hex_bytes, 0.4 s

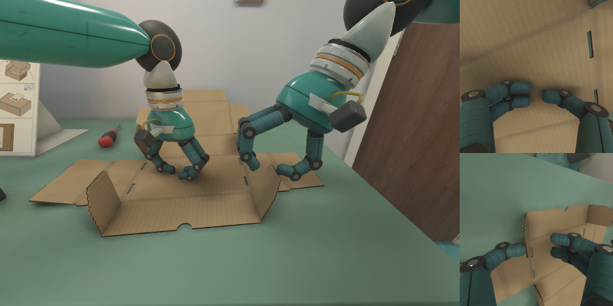R 54 155 234, -47 88 -5, -88 -47 -8, 34, tips 0 -23 124, 12 27 131, -12 28 130. L -108 223 318, 1 100 0, -96 1 29, 15, tips 0 16 125, 12 -16 126, -12 -16 126. Base. Head -7 28. Camera 221, 0 47 88, 100 0 0

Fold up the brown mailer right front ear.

7F99B19848457FC7F5B238007D081F800800800800800800800800800800800800D0A800800800800800800800800800800800800800800
